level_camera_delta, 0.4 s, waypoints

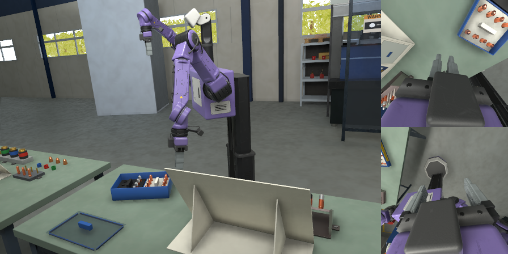R -254 37 1839, 0 100 0, -21 0 98, 94. L -86 469 1103, -11 99 -8, -20 5 98, 18. Base. Camera 1478, -2 27 96, 100 8 0

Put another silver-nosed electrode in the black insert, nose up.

R499500501 L639475410494476509500
